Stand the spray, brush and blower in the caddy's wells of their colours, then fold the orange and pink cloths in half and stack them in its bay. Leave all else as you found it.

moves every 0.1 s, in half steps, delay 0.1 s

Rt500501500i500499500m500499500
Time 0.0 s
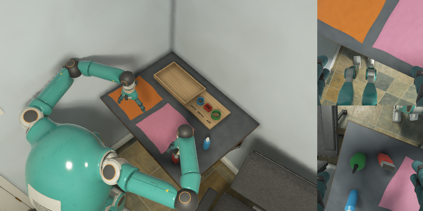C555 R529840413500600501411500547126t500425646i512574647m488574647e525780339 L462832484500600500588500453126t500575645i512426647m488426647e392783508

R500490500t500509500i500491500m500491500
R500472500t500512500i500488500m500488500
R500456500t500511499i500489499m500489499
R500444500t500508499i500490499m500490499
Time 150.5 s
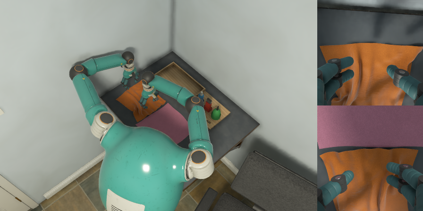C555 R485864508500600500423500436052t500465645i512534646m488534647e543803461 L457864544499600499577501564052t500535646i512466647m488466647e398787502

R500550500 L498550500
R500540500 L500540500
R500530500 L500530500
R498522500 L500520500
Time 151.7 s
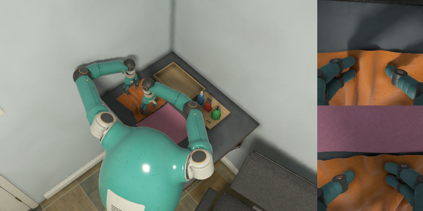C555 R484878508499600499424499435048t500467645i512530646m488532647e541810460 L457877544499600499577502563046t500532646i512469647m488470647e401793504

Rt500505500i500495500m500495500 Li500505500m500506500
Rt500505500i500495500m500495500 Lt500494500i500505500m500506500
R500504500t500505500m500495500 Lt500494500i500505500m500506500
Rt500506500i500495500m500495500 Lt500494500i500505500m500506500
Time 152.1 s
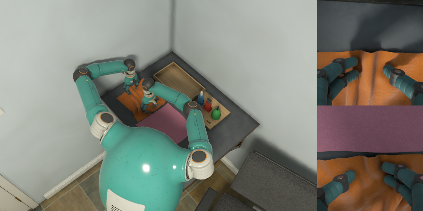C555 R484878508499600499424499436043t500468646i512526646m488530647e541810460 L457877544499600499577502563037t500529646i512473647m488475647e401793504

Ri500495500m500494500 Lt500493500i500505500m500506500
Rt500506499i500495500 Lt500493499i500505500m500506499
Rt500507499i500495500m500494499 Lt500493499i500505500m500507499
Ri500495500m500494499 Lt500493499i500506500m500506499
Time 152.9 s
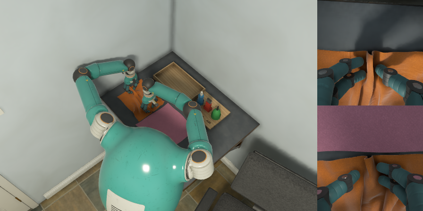C555 R484878508499600499424499435027t500475646i512518647m488520647e541810460 L456877544498600499577502564015t500516646i512482647m488487647e401793503

Rt500506499i500499499m500495500 Lt500494500i500501499m500506500
Rt500506499i500499499m500495500 Lt500494500m500506500
Rt500506499m500495500 Lt500494499m500502499
Rm500495500 Lt500494500
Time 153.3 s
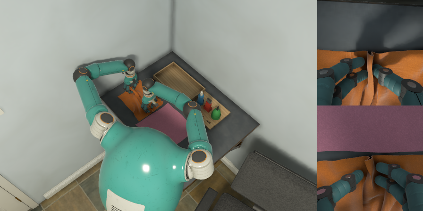C555 R484878508499600499424499435018t500481646i512518647m488514647e541810460 L456877544498600499577502564006t500509646i512484647m488490648e401793504

Rt500505500i500499500m500495500 Lt500494500
Rt500504500m500494500 Lt500495500
Rt500504500m500499500 Lt500493496i500507498m500509497
Rt500505500m500499499 Lt500485491i500513496m500516494
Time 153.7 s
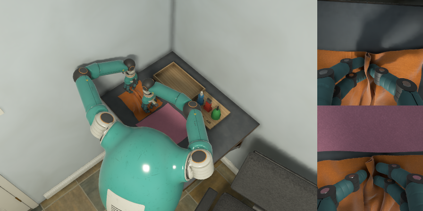C555 R484878508499600499424498435011t500487645i512517647m488511647e541810460 L457877544499600499577502563001t500504646i512484647m488489648e401793504

Rt500505500 Lt500480487i500517493m500521491
Rt500505500 Lt500482489i500514494
Rt500505500
Rt500501500i500498500
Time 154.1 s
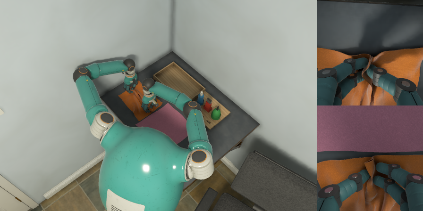C555 R484878508499600499424499436006t500491646i512517647m488511647e541810460 L456877544498600499577502563000t500501644i512489645m488491647e401793504

Rt500506497i500494498m500494498
Rt500514493i500487496m500488496
R498498500t500521488i500483493m500483493 L502496502
R499482504502500498500 L502482500503498496500
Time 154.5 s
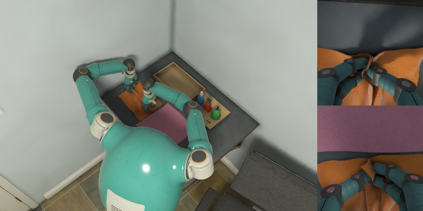C555 R484878508499600499424499435000t500496644i512510645m488509646e541810460 L456877544498600499577502563000t500501644i512489645m488491647e401793504

R501468506 L502468498
R501458504m500484493 L502458498
R501448504 L503450496
R501436506 L502438498
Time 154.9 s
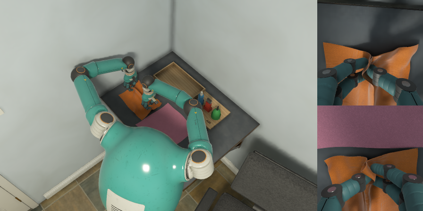C555 R484871509500600500424500436000t500497644i512509644m488508646e542807460 L457870544500600500577500564000t500501644i512489645m488491647e399791503

R501428504 L502428498
R499426504e497466504 L503426496
R503428505500500498500e499466504 L506426499
R512430504e506462503 L514428502500500498500e502470498
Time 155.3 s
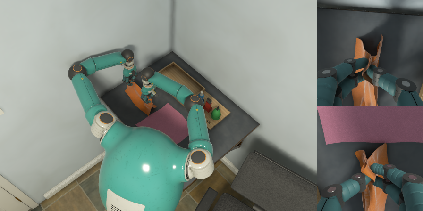C555 R484855510500600501424500436000t500497644i512509644m488508646e542799462 L458855543500600500577500564000t500501644i512489645m488491647e397785501

R532440505503502494500e522466501 L534440505503502494500
R559452509507502491500 L561452511507502491500
R583474513510500487500 L583474513510502487500
R597482517513500484500 L597482517513500484500
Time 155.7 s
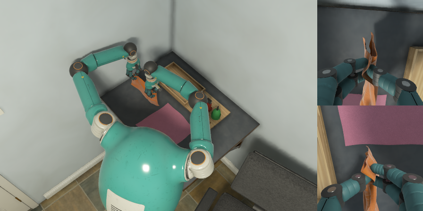C555 R494843512505600504423507436000t500497644i512509644m488508646e547792462 L467843545505600503577494563000t500501644i512489645m488491647e400780502

R595488515513502484500 L597490517513500484500
R587492511510502485500 L589492514512502486500
R571494509508502487500 L573492511510502489500
R551496508505500491500 L553494510507500491500
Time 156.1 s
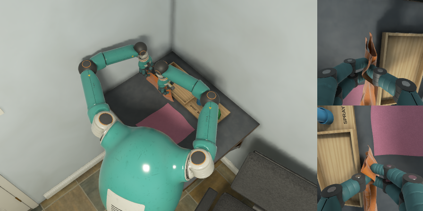C555 R513841515516598513424521438000t500497644i512509644m488508646e561789460 L487840548516598512576480561000t500501644i512489645m488491647e410782507

R530498505503500494500 L529498507505500495500
R512500502
hold
hold
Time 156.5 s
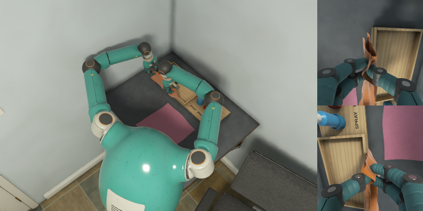C555 R519840516519597515425525439000t500497644i512509644m488508646e565788459 L493840550519597515576476561000t500501644i512489645m488491647e414782508

L500502500
hold
hold
R500500500502500500500
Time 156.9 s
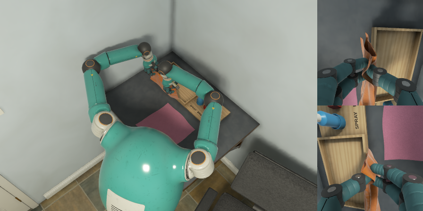C555 R519840516519597515425525439000t500497644i512509644m488508646e565788459 L493840550519597515576476561000t500501644i512489645m488491647e414783508

hold
hold
hold
hold
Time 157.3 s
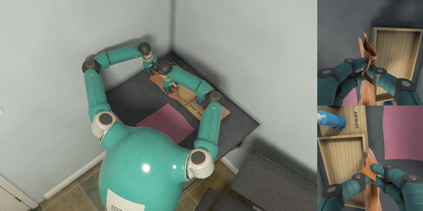C555 R519840516519597516425525439000t500497644i512509644m488508646e565788459 L493840550519597515576476561000t500501644i512489645m488491647e414783508

hold
hold
hold
hold
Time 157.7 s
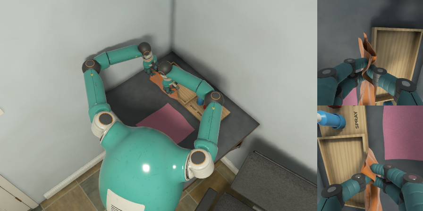C555 R519840516519597516425525439000t500497644i512509644m488508646e565788459 L493840550519597515576476561000t500501644i512489645m488491647e414783508

hold
hold
R514500512502500498500 L514500512503500496500
R532500527505500495500 L532500527505500491500
R552502544510500489500 L554502543510500487500
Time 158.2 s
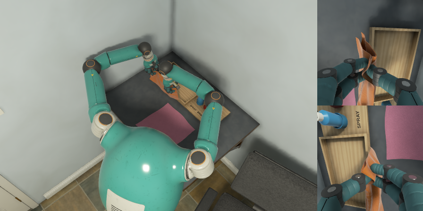C555 R521840518520596517425526439000t500497644i512509644m488508646e566788459 L495840551520597516575474560000t500501644i512489645m488491647e415783508

R566502557512500486500 L568502557512498486500e553510512
R577502564513500484500 L577502564515498484500
R580500569515500484500 L580502569515500482500
R580500569515500482500 L580502569515500482500
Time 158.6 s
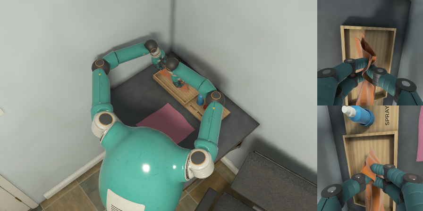C555 R536841531530592525428539442000t500497644i512509644m488508646e566787458 L510840564531592524571461558000t500501644i512489645m488491647e426786511

R577504564515500482500 L577504564515500482500
R564512554515500484500 L566510555515500484500
R554520545512500486500 L554520547514500486500
R541530535510500487500 L541530537512500488500
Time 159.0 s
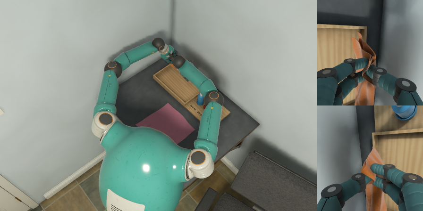C555 R551842544541585534434553447000t500497644i512509644m488508646e565788459 L525842577541585533566447553000t500501644i512489645m488491647e441791512

R529538525508500489500 L531538525508500489500
R509544507 L511544508
R487544492500500502500 L489544492500500502500
R473538480495500509500 L473536480495500509500
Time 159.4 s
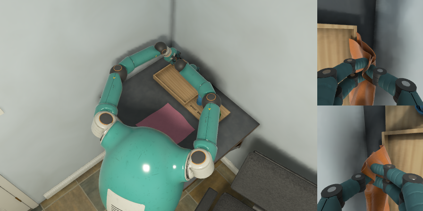C555 R556850548546581537437559449000t500497644i512509644m488508646e563793460 L530850581546581536563442551000t500501644i512489645m488491647e447797511

R466530472490500515500 L466530472490500513500
R462528468488500514500 L462530470490500515500
R462532468490500513500 L462532468490500513500
R464532472490500513500 L462532472490500513500
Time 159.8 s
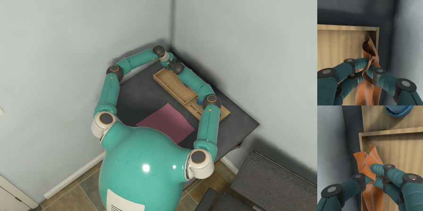C555 R548857542538587531432549445000t500497644i512509644m488508646e564796459 L523857575538587531568451554000t500501644i512489645m488491647e442798511

R467532475490500513500 L465532474488500512500
R469534475490500513500 L471532475488500512500
R473534478490500511500 L473534476490500511500
R476528482490500513500 L479530481490500511500
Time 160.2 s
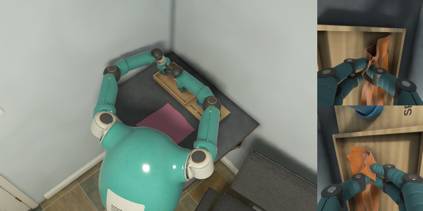C555 R541864536530592525428539442000t500497644i512509644m488508646e564800459 L515864569530592524572461558000t500501644i512489645m488491647e438799511

R480526485490500513500 L480526485490500513500
R484524487490500513500 L484524487490500513500
R486522488492500511500 L485522490492500511500
R491514493 L491514493495500507500
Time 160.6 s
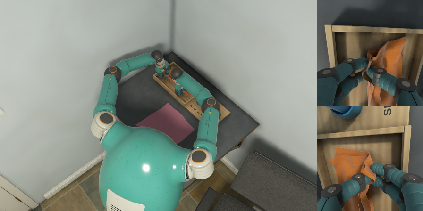C555 R537870533521596518425528440000t500497644i512509644m488508646e563803459 L511870566522596517575472560000t500501644i512489645m488491647e439801511

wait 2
R500500500
Rt500516491i500490496m500485493 Lt500483490i500512495m500518491
Rt500507495i500497498m500493496 Lt500493494i500505497m500510494
R500498500t500489500i500510501m500508499 L500498500t500513500i500493500m500493498
R500496500t500476502i500518503m500518501 L500496500t500525502i500484502m500482500
